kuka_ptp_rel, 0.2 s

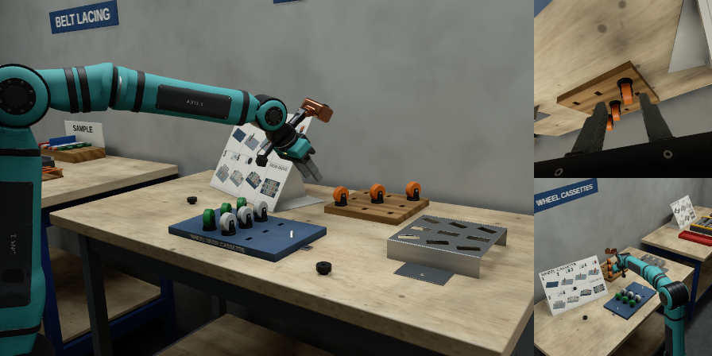R joints 3 3 100 6 40 -9, 815 -29 124, 61 3 -79, -4 100 0, 40. Camera 89 -1094 420, 47 85 -23, 87 -49 -4

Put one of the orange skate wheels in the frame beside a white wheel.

PTP_REL {A1 -0.93, A2 3.88, A3 -3.71, A4 -3.46, A5 0.00, A6 5.68}
